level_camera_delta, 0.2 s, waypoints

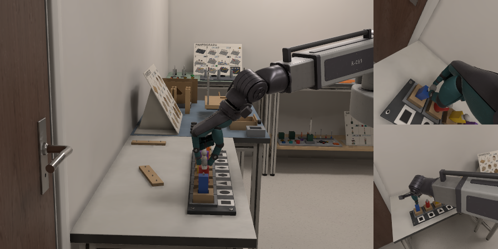R 55 375 1253, 0 100 1, -100 0 3, 0, tips 15 35 121, 16 64 122, 7 33 70, -8 29 64, -17 31 57. Base. Camera 504, 0 22 98, 100 -2 0

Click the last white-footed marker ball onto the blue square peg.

R500505500499499500501t501507498i501492498m500500501r500500499l501500501 B500500500
